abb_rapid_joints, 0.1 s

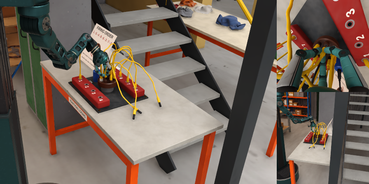R joints -62 32 71 -53 -99 -82, 418 386 1006, 29 5 -95, -73 66 -19, 10, tips 0 -11 151, 11 6 151, -13 7 151. Torso joints 826. Base. Camera 270 -1473 1952, 17 85 -50, 99 -16 6
MoveAbsJ [-62.4,31.9,70.8,-53.1,-98.5,-82.5], vmax, fine, tool0;
g_MoveTo 9.6;
Set_thumb [0.0,-11.5,150.6];
Set_index [11.2,6.4,151.1];
Set_middle [-12.9,7.5,150.7];
Set_torso [826.3];
Set_base [0.0,0.0,0.0];

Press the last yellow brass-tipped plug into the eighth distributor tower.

MoveAbsJ [-62.4,31.8,69.2,-53.0,-97.6,-81.2], vmax, fine, tool0;
g_MoveTo 17.1;
Set_thumb [0.0,11.2,135.8];
Set_index [-17.5,-10.4,127.9];
Set_middle [16.7,-9.3,127.8];
Set_base [-0.2,0.0,0.0];
